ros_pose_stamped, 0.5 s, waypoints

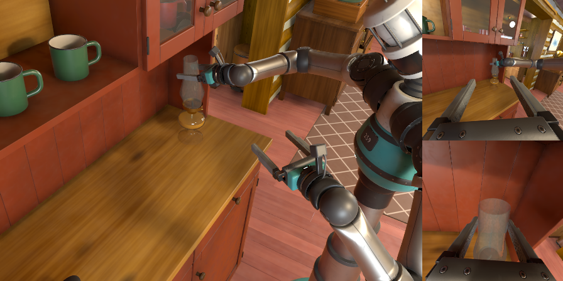R 517 -472 286, 67 -67 -32, -68 -72 11, 65. L 360 69 397, 31 -95 -7, -93 -32 18, 80. Camera 627 775 949, -14 -78 -61, -99 11 8
right_pose: {position: {x: 0.5167, y: -0.4720, z: 0.2858}, orientation: {x: 0.766, y: -0.268, z: 0.525, w: 0.257}}
right_gripper: {position: 0.0648}
left_pose: {position: {x: 0.3597, y: 0.0693, z: 0.3966}, orientation: {x: 0.630, y: -0.372, z: 0.514, w: 0.448}}
left_gripper: {position: 0.0800}

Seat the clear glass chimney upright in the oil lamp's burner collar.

right_pose: {position: {x: 0.5122, y: -0.4738, z: 0.2838}, orientation: {x: 0.770, y: -0.266, z: 0.534, w: 0.227}}
right_gripper: {position: 0.0588}
left_pose: {position: {x: 0.3599, y: 0.0694, z: 0.3964}, orientation: {x: 0.630, y: -0.372, z: 0.514, w: 0.448}}
